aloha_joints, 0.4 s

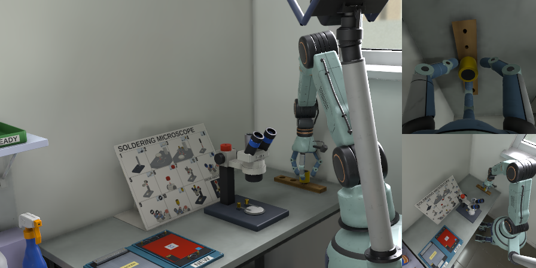R joints 63 26 108 14 42 -103, 191 -419 55, 0 0 -100, 87 50 0, 49, tips 0 -32 146, 28 16 147, -28 16 147. Torso joints 195. Base. Camera -146 1405 673, 37 -90 -24, -93 -37 -4
[1.101, 0.448, 1.893, 0.244, 0.737, -1.796, 0.34, 0.000, -0.032, 0.146, 0.028, 0.016, 0.147, -0.028, 0.016, 0.147, 0.195, 0.000, 0.000, 0.000]

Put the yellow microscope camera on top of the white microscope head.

[1.101, 0.447, 1.894, 0.244, 0.737, -1.795, 0.25, 0.000, -0.025, 0.146, 0.021, 0.012, 0.147, -0.022, 0.013, 0.147, 0.195, 0.000, 0.000, 0.000]
